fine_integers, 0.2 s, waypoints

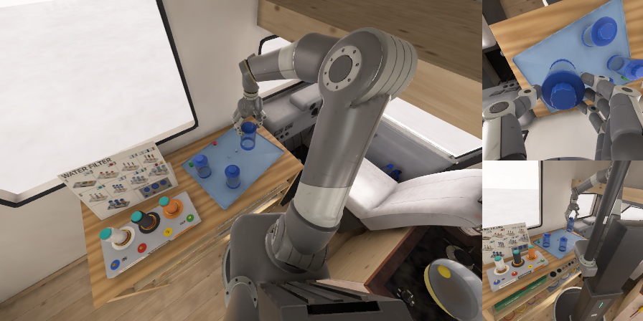R 592 88 317, 1 0 -100, -24 97 0, 78, tips 0 -50 176, 30 41 178, 0 51 178, -30 40 178. Base. Camera 11 153 898, 55 -2 -84, -5 -100 0
59199,8820,31685,-3760,31109,26,7759,0,-5011,17564,3034,4092,17792,0,5077,17783,-3034,4012,17775,0,0,0

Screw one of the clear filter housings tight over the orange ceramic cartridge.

55295,14002,32667,-6964,30608,47,6274,0,-3166,17292,3034,3034,17606,0,4004,17695,-3034,2959,17590,1,0,-2
